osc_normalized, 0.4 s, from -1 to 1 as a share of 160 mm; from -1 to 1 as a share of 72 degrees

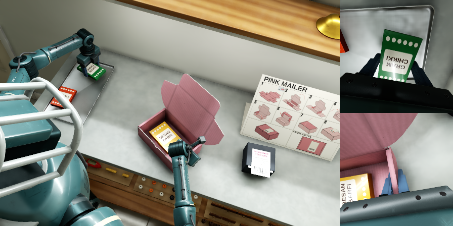R 562 -112 38, 50 0 -87, 1 -100 0, 10. L 492 542 44, 0 1 -100, 96 27 0, 74. Base. Camera 70 -401 1186, 41 37 -84, 75 -66 7

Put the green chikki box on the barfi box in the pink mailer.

[0.000, 0.000, 0.000, 0.000, 0.000, 0.000, 0.84, -0.002, -0.502, 0.217, -0.003, -0.001, -0.028, -0.28, 0.000, 0.000, 0.000]
